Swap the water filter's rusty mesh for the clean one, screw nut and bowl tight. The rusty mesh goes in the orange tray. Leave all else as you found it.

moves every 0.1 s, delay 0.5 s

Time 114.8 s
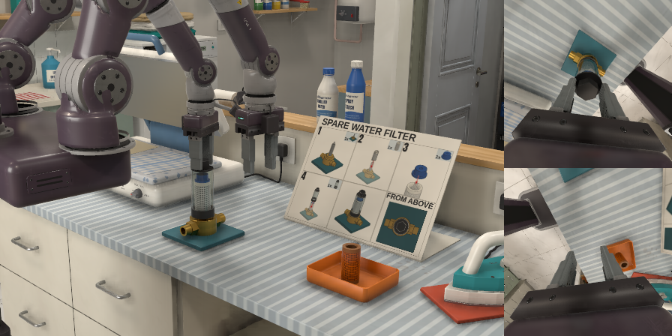C516 R503602606499600501580500559046e470492573 L470613657500600501459501409045e429503638

L499499499500523500500
L499499499500542500500
Re501502501 L499499499500551500500e504499502
L499499498500553500500
L498499498500554501500
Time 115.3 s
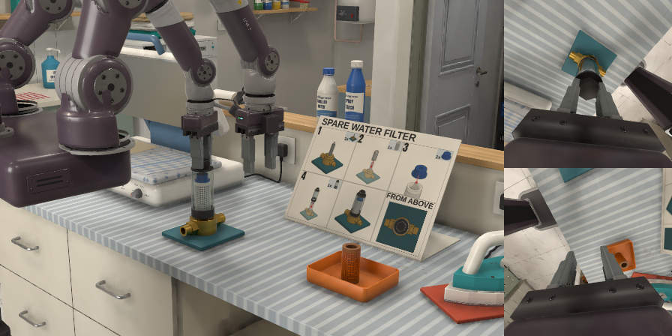C516 R503602606499600501580500559046e470492573 L470613657501600501459501409032e429503638

L498499498500554500500
L498499498500554500500
L498499498500554500500
L498499498500553500500
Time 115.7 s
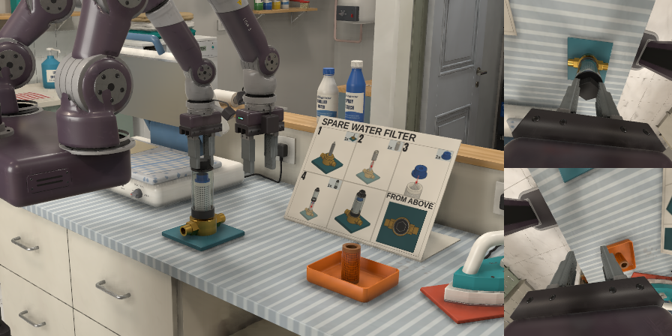C516 R503602606499600501580500559046e470492573 L470613657501600501419501441032e429502638

L498499498500553500500
L498499498500554500500
L497499498501554500500
L497499499501553500500
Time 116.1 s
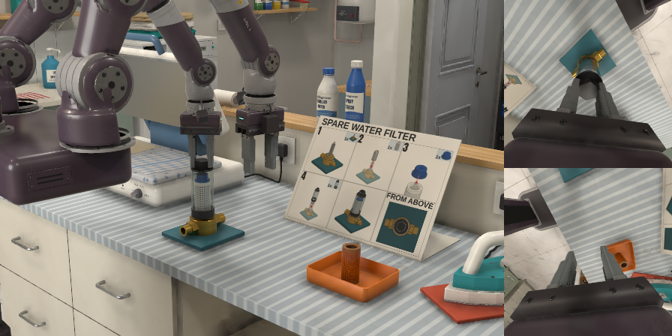C516 R504602606499600501580500559046e470492573 L470613657501600500402501518032e430502638

L497499499500553500500
L497499499500554500500
L497499499500554500500
L497499499500553500500
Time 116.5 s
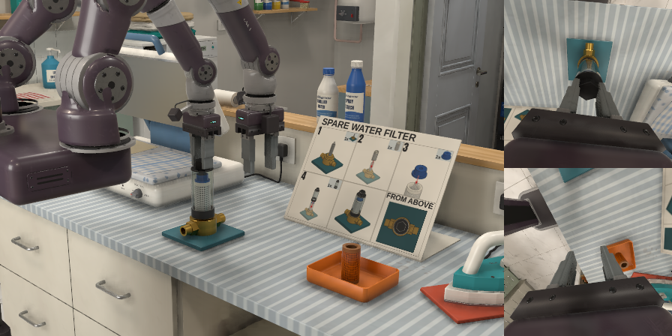C516 R503602606499600501580500559046e470492573 L470613657501600500445500584032e430502638

L497499499500553500500
L497499499500554500500
L497499500500554500500
L498499500500553500500
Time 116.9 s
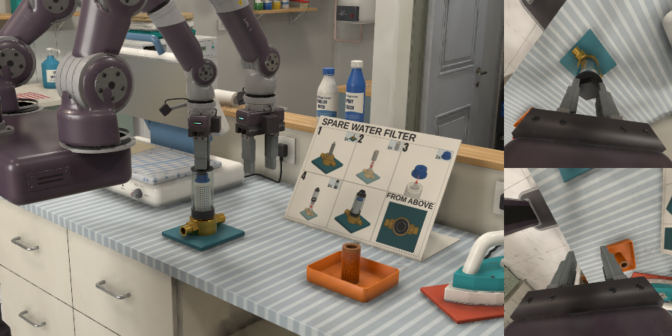C516 R504602605499600501580500559046e470492573 L470613657500600500522500597032e430503638

L498499500500553500500
L498499500500554500500
L498499500500554500500
L498499500500554500500
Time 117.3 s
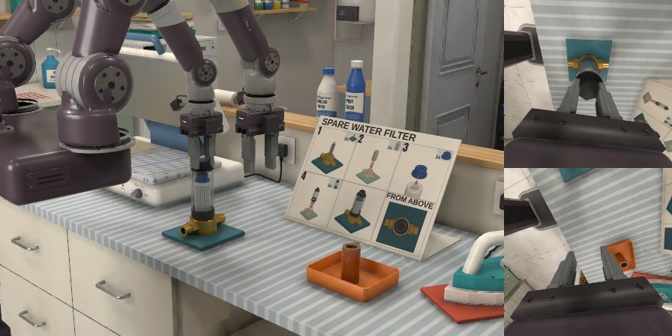C516 R504602606499600501580500559046e470492573 L470613657500600500586500552032e430503638

L498499500500550500500
L498499500500531500500
L499499499500511500500
hold
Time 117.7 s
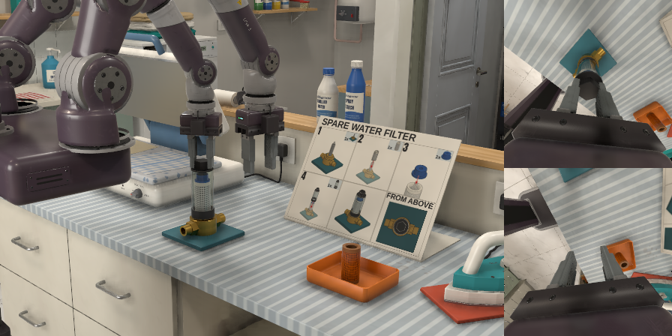C516 R503602606499600501580500559046e470492573 L470613657500600501593500464032e430503638

hold
L499499499500500500513
hold
L499499500
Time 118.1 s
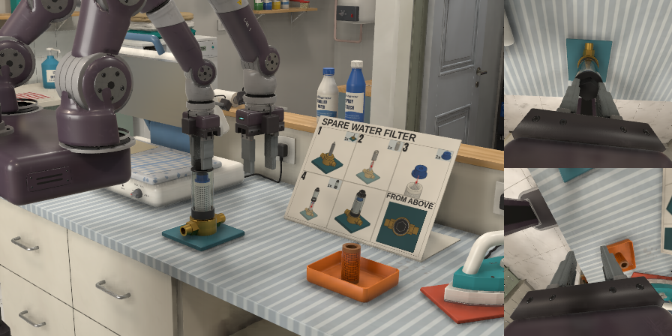C516 R503602606499600501580500559046e470492573 L470613657500600501560500420032e430503638

hold
L499499500500487500500
L499499500500466500500
L499499499500451500500
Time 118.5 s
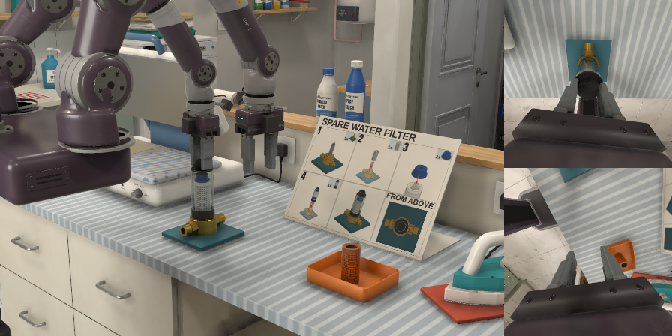C516 R503602606499600501580500559046e470492573 L470613657500600501558500419045e430503638

L498499499500446500500
L499499499500446500500
L499499500500446500500
L499499500500446500500
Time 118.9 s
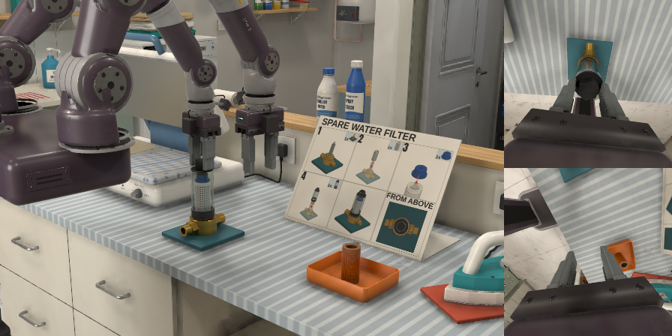C516 R503602606499600501580500559046e470492573 L470613657500600501576500435045e430503638

L499499500500445500500
L499499499500445500500
L499499499501446500500
L499499499501446500500
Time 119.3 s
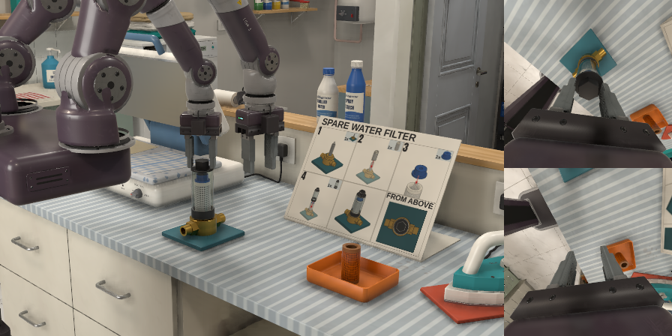C516 R503602606499600501580500559046e470492573 L470613657500600500600500499045e430503638

L499499500500446500500
L499500500500446500500
L499500500500446500500
L498499499500446499500
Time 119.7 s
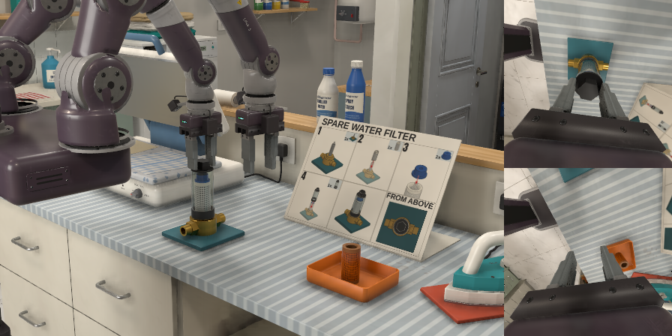C516 R503602606499600501580500559046e470492573 L470613657500600500568500573045e430503638

L498499499500446499500
L499499499500445500500
L499499500500445500500
L499499500500446500500
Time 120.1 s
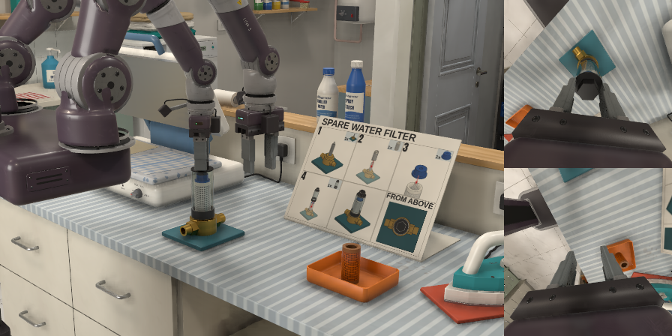C516 R503602606499600501580500559046e470492573 L470614657500600501494499600045e430503638

L499499500500446500500
L499499499500455499500
L499499499500471499500
L499499499500485500500
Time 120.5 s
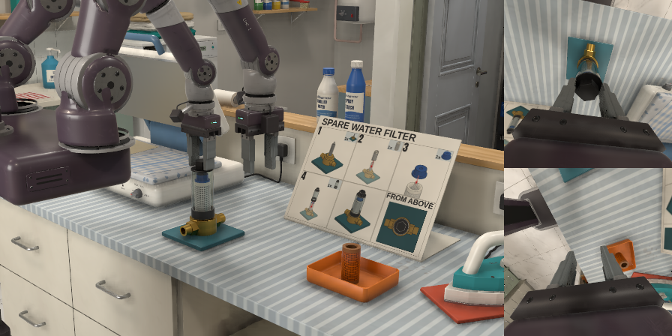C516 R503602606499600501580500559046e470492573 L470613657500600501423500564045e430503638

L499499500
hold
hold
L499500499500500500460
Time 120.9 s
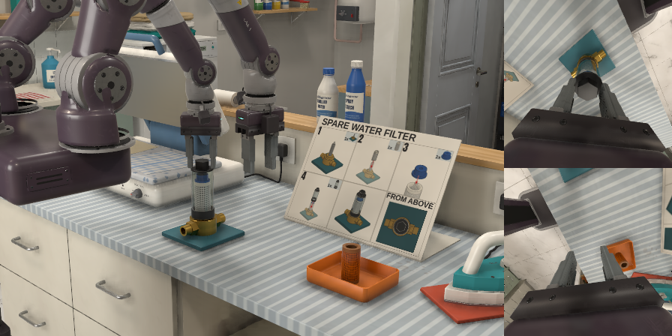C516 R503602606499600501580500559046e470492573 L470613657501600501400501498045e429503638

L499499499500500500460
L498499499500500500468
hold
L498499499500513500500
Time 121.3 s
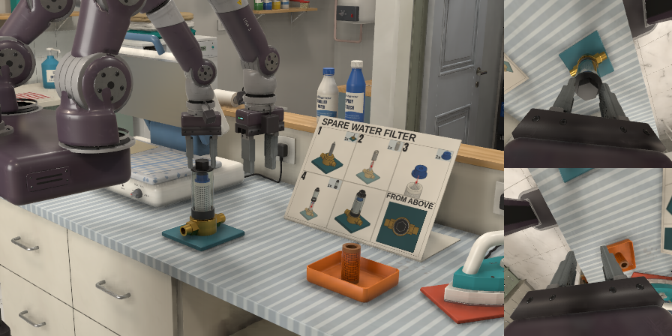C516 R503602606499600501580500559046e470492573 L470613657500600501401500490045e430503638

L498499499500535500500
L498499499500550500500
L498499499500555500500
L498499499500556500500
L498499499500556500500
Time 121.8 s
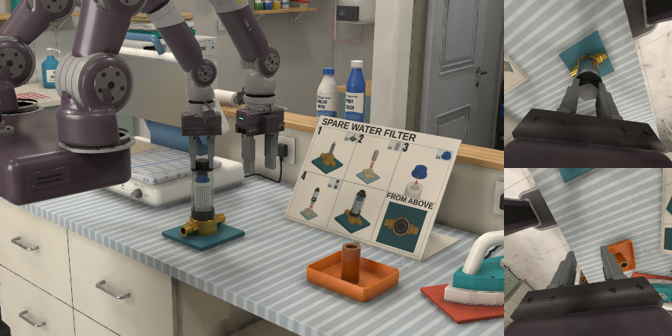C516 R504602606499600501580500559046e470492573 L470613657500600501401500489032e430503638

L498499499500556500500
L498499499500556500500
L498499499500555500500
L498499499500555500500
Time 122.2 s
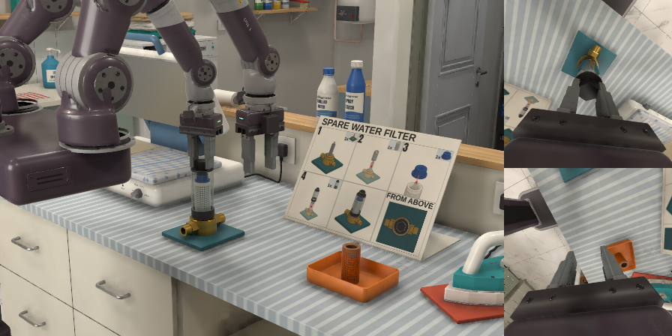C516 R503602606499600501580500559046e470492573 L470614657501600501415500552032e429503638

L498499499500556500500
L498499499500556500500
L498499499500556500500
L498499499500556500500
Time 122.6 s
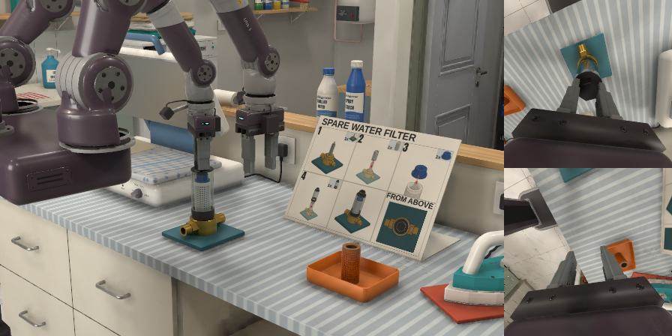C516 R504602606499600501580500559046e470492573 L470614657501600501482500598032e429503638

L498499499500555500500
L498499499500555500500
L498499499500556500500
L498499499500556500500
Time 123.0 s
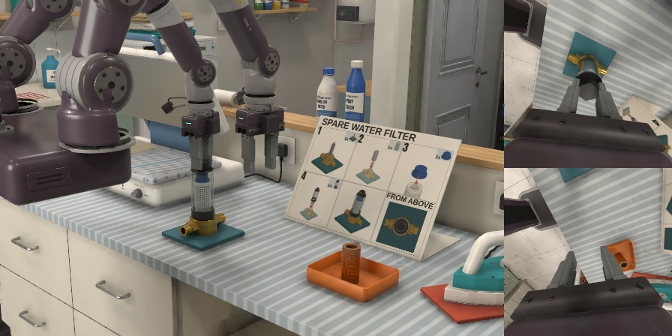C516 R504602606499600501580500559046e470492573 L470614657501600500561499579032e429503638

L498499499500556500500
L498499499500556500500
L498499499500543500500
L498499499500521500500
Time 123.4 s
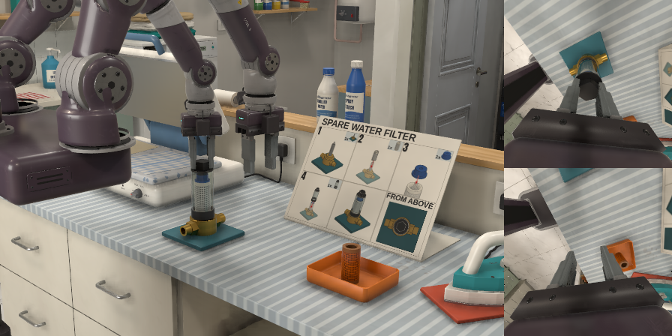C516 R504602606499600501580500559046e470492573 L470614657501600500600499497032e429503638

hold
hold
L498499499500499500513
hold
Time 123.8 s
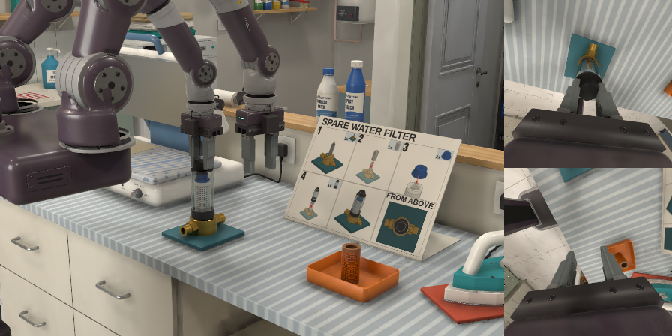C516 R504602606499600501580500559046e470492573 L470614657500600500572500431032e429503638

hold
hold
L499499500500496500500
L499499500500477500500
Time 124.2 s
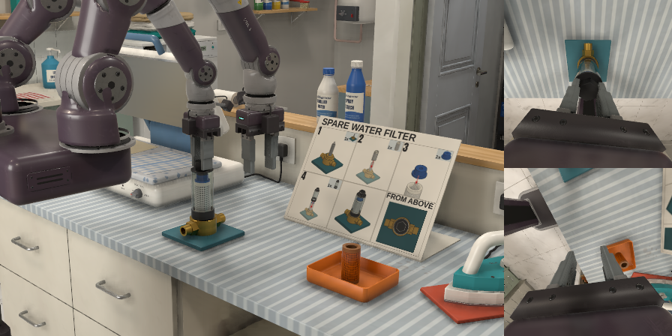C516 R504602606499600501580500559046e470492573 L470614657500600500558500419032e429503638

L499499499501457500500
L499499499501448500500
L499499499500446500500
L499499500500446500500
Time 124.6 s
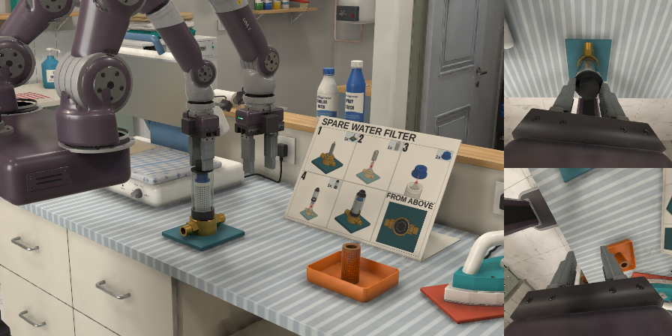C516 R503602606499600501580500559046e470492573 L470614657500600500559500419045e429503638

L499500500500446500500
L499500500500445500500
L499499500500445500500
L499499499500446500500
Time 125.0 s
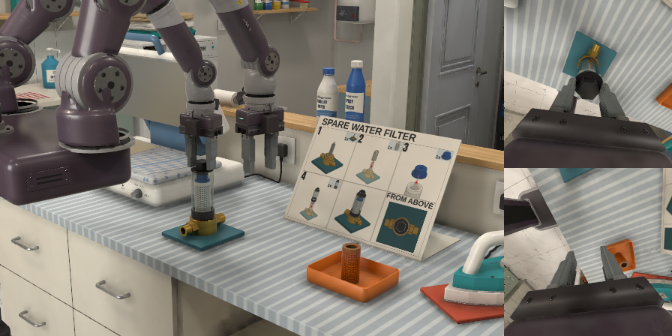C516 R503602606499600501580500559046e470492573 L470614657500600501592500460045e429503638

L499499499500446500500
L499499499500446500500
L499499500500446500500
L499499500500446500500
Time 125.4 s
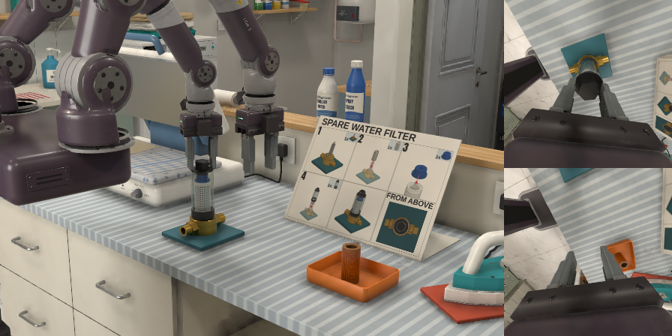C516 R503602606499600501580500559046e470492573 L470614657500600500592500540045e429503638

L498499499500446500500
L499499499500445500500
L499499499500445500500
L499499500500446500500
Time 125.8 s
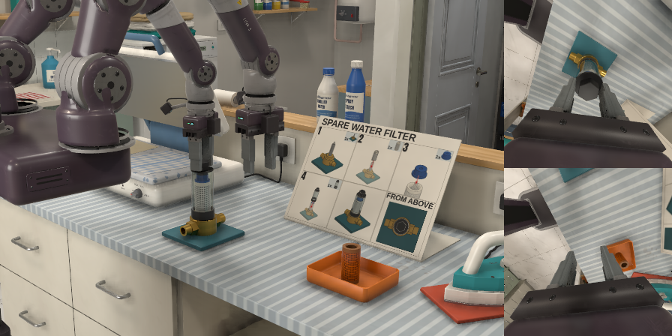C516 R503602606499600501580500559046e470492573 L470614657500600500534500594045e429503638

L499499500500446500500
L499500500500446500500
L499500499500449500500
L499499499500463500500
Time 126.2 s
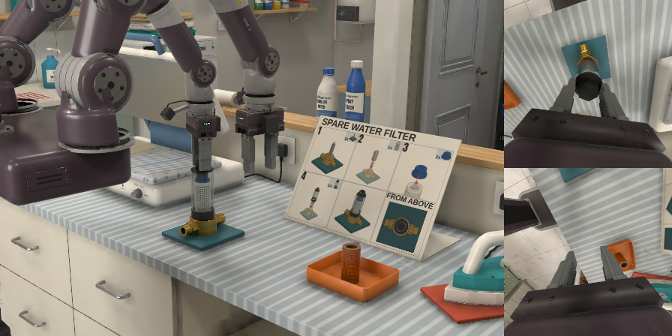C516 R503602606499600501580500559046e470492573 L470614657500600500455500589045e429503638

L499499499500478499500
L499499500500490499500
L498499500
hold
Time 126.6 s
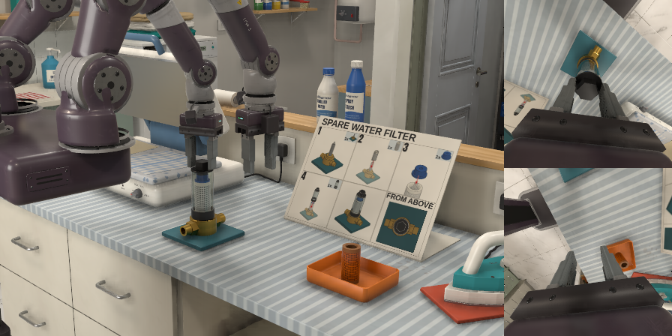C516 R503602606499600501580500559046e470492573 L470614657500600500404500528045e429503638

L499499499500501500460
L499499499501501500460
L499499499501500500464
hold
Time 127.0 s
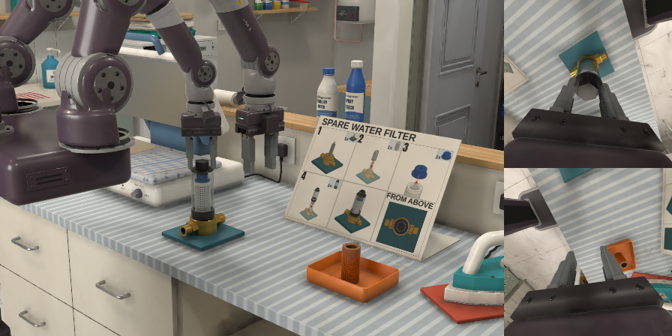C516 R503602606499600501580500559046e470492573 L470614657501600500401501489045e429503638

R498499499 L498499499500504500500
L498499499500523500500
L498499499500544500500
L498499499500553500500
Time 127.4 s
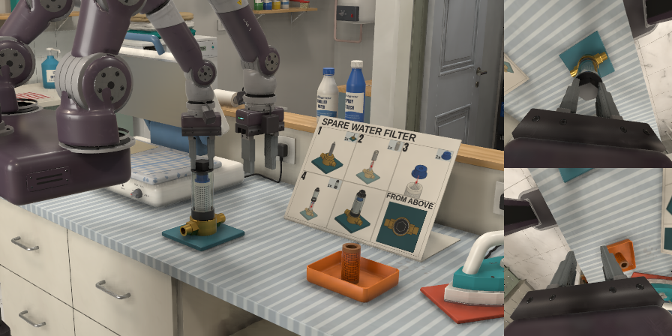C516 R504602606499600501580500559046e470492573 L470614657501600500401501490032e429503638

L498499499500555500500
L498499499500555500500
L498499499500555500500
L498499499500555500500
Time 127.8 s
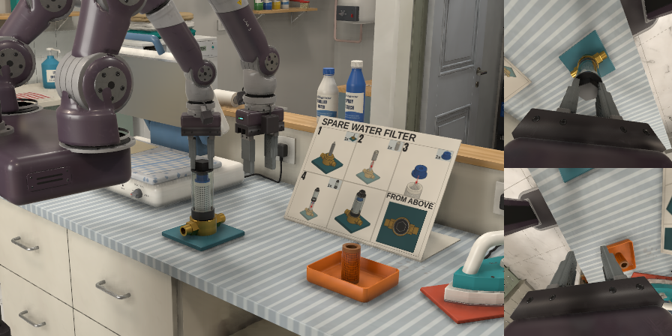C516 R503602606499600501580500559046e470492573 L470614657501600500400501504032e429503638

L498499499500555500500
L498499499500555500500
L498499499500555500500
L498499499500555500500
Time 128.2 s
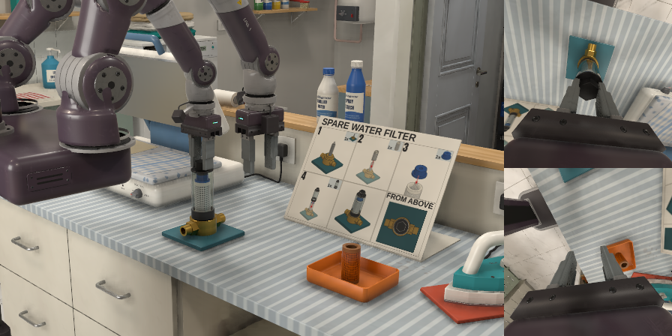C516 R503602606499600501580500559046e470492573 L470614657501600500434500575032e429503638

L498499499500555500500
L498499499500555500500
L498499499500555500500
L498499499500555500500
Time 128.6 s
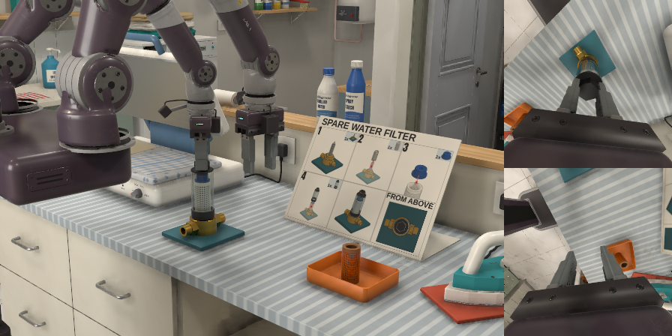C516 R503602606499600501580500559046e470492573 L470614657500600500510500599032e429503638

L498499499500554500500
L498499499500547500500
L498499499500538500500
L498499499500528500500
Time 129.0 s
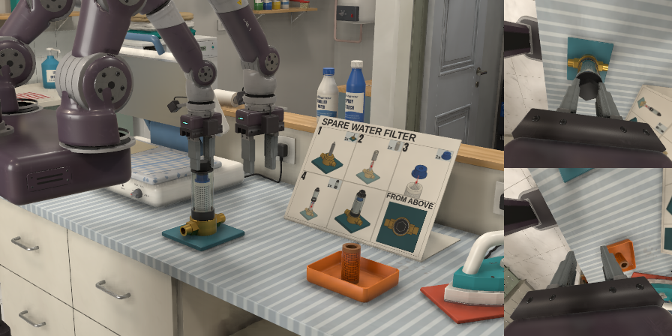C516 R503602606499600501580500559046e470492573 L470614657500600500580500560032e429504638

L498499499500520500500
L498499499500513500500
hold
hold
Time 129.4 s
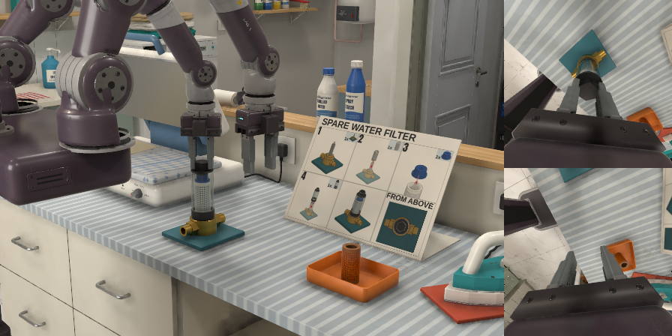C516 R503602606499600501580500559046e470492573 L470614657500600501599500487032e429504638

L498499499500505500523
hold
hold
hold
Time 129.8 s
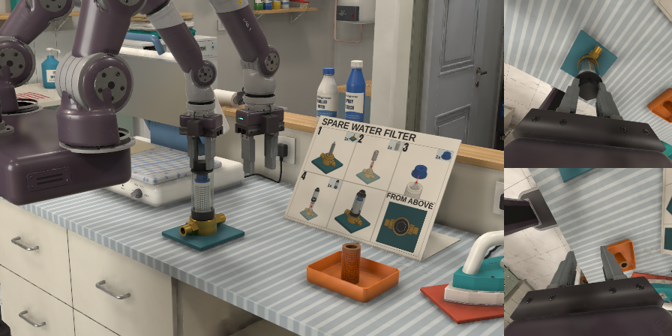C516 R503602606499600501580500559046e470492573 L470614657500600501592500462033e429504638

L500497500500502500503
L499484500
L498470500500500500503
L493466500
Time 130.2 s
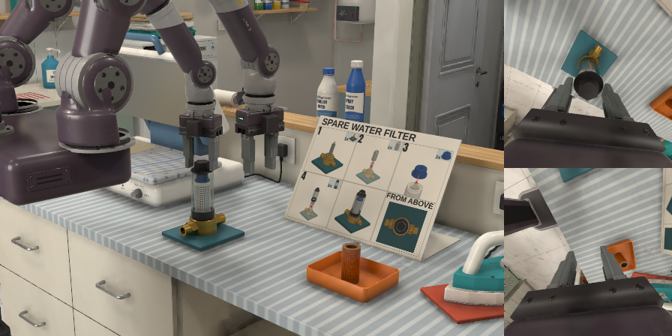C516 R503602606499600501580500559046e470492573 L470614657500600501591500459056e429503638

L486471499500500500503
L475477500
L465483501500500500503
L457485501
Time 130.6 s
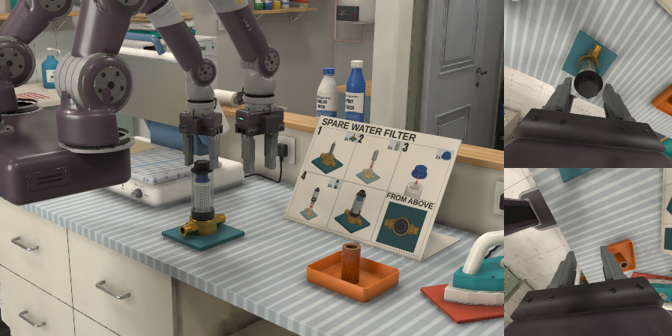C516 R503602606499600501580500559046e470492573 L470611657500600501590500457059e428502638

L455486501
L460488501
L469490500
L482495500
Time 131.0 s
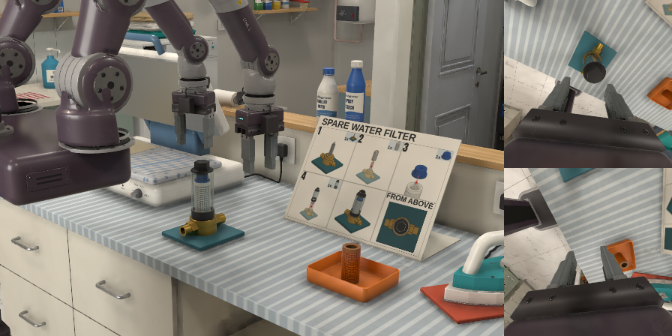C516 R503602605499600501580500559046e470492573 L464599657501600501590500457065e421492636

L493498499500500501503
hold
hold
hold
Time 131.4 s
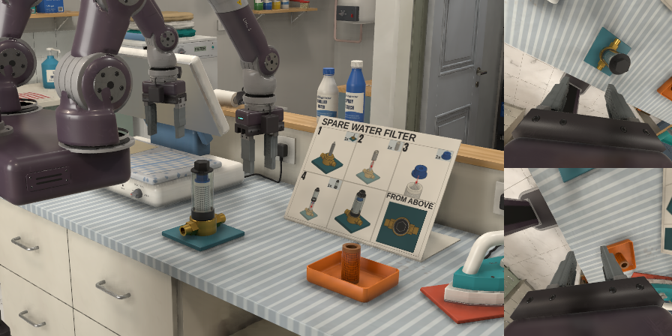C516 R503602606499600501580500559046e470492573 L447594658502600501590499457068e408483634

hold
hold
hold
L500500500
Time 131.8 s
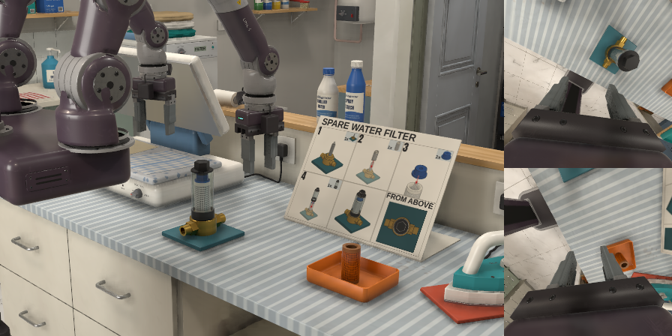C516 R503602606499600501580500559046e470492573 L442592658501600501590500457071e405481634

hold
hold
hold
hold
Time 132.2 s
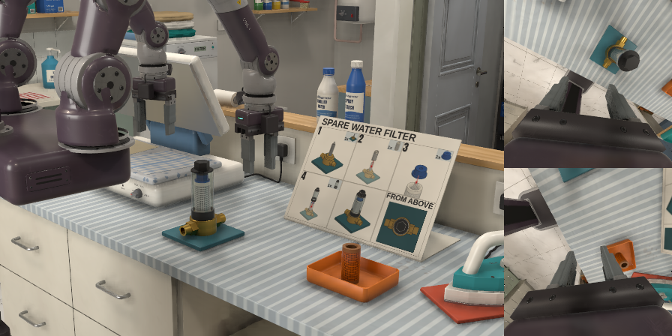C516 R503602606499600501580500559046e470492573 L442592658501600501590500457071e405481634

hold
hold
hold
hold
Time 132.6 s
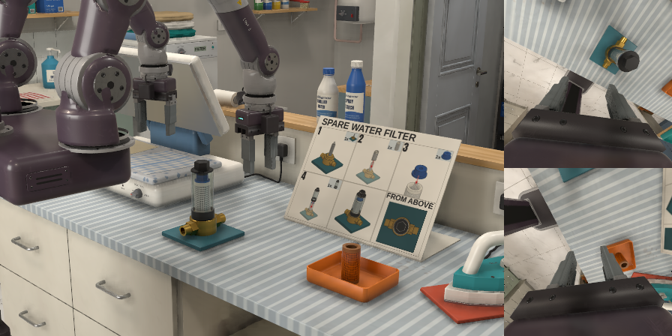C516 R503602606499600501580500559046e470492573 L443592658501600501590500457071e406481634

hold
hold
hold
hold
